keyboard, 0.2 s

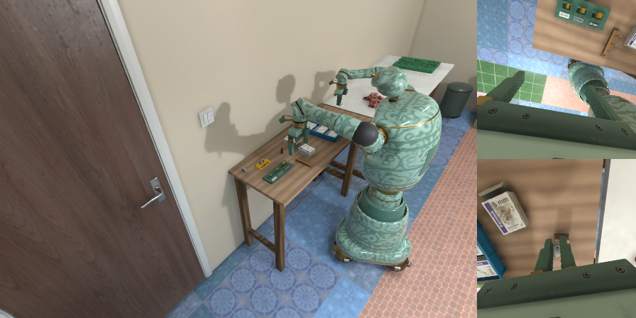R 634 967 1743, 0 100 0, 62 0 78, 13. L 204 773 1007, 0 100 0, 69 0 72, 110. Base. Camera 1083, -7 63 77, 99 11 0

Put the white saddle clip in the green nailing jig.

R> d1 s22 q18 x13
